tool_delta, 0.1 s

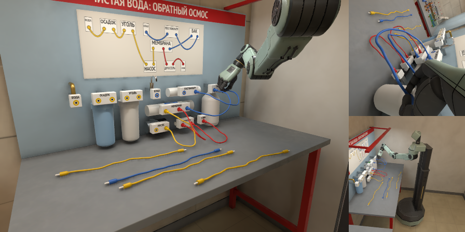R 310 161 1276, -11 87 48, -83 18 -53, 0, tips 23 44 128, 25 64 130, 8 53 80, -13 49 72. Base. Camera 396, 0 24 97, 100 1 0

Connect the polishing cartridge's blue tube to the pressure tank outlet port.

R489500505500500500501t504526485i505477483m500500497r500501497 B500500500
